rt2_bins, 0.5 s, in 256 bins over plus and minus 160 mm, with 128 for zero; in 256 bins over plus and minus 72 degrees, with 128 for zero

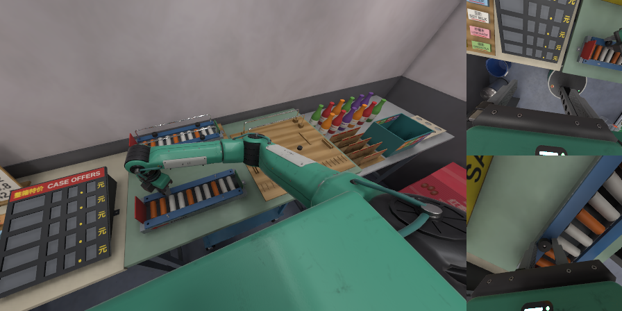R 505 123 895, -1 -1 -100, -71 -71 2, 32. L 352 414 1173, 0 0 -100, 0 -100 0, 110. Base. Head -22 50. Camera 126 -26 1475, 59 -24 -77, -37 -93 0

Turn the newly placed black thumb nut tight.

0 128 127 128 129 128 235 180 128 128 128 128 128 128 0 128 128 128 128 128
